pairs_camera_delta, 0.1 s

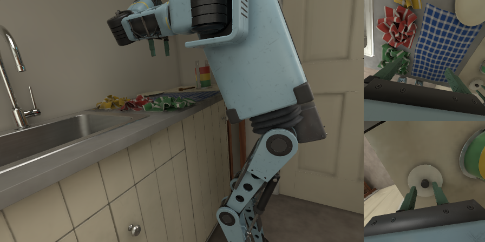R 300 -283 1280, 13 96 24, -74 -7 67, 40. L -107 -340 957, 12 96 26, 50 -29 82, 110. Base. Camera 1064, -12 -96 -26

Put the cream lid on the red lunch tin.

R: position x=+3 y=+14 z=+4 rotation rx=+0.1 ry=+0.0 rz=+0.1 grip=-2 | base forward=+0 left=+0 turn_left=+0.0
